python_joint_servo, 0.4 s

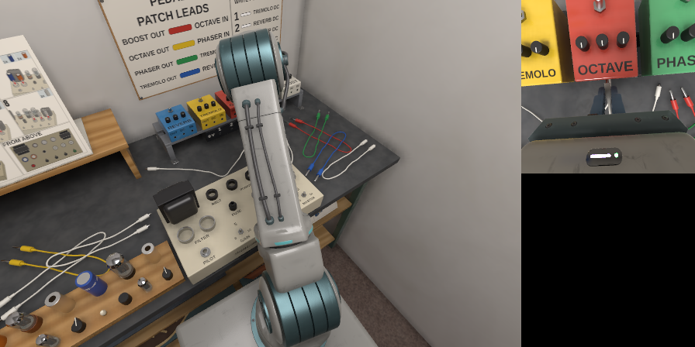R joints 12 42 -18 82 32 44 -48, 681 -224 104, 34 3 -94, 6 -100 -1, 10. Torso joints 518. Base. Head -30 50. Camera -10 112 666, 56 -32 -76, -50 -87 0
arm.servo_j([0.204, 0.734, -0.313, 1.429, 0.555, 0.761, -0.831])
arm.gripper.move(0.010)
torso.move(0.518)
base.move(0.000, 0.000, 0.000)
head.move(-0.522, 0.866)

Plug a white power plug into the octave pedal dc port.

arm.servo_j([0.200, 0.762, -0.314, 1.379, 0.553, 0.773, -0.809])
arm.gripper.move(0.000)
